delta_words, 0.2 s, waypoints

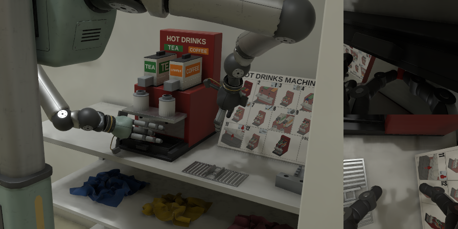R 178 428 1296, -6 88 48, 53 -38 76, 57, tips 0 -38 145, 23 103 129, 0 36 147, -23 102 129. L -72 516 1399, 85 35 39, -49 28 82, 5, tips 0 12 144, 23 -78 144, 0 -11 146, -23 -78 145. Base. Camera 576, 0 30 95, 100 -2 0

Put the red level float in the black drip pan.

R left 1 tipaway 0 open 1t500499500i500500500m500499500r500500500 L right 5 down 1 near 1 tipaway 2 tipleft 9 close 5t500479489i500500500m500532481r500500500 B500499500
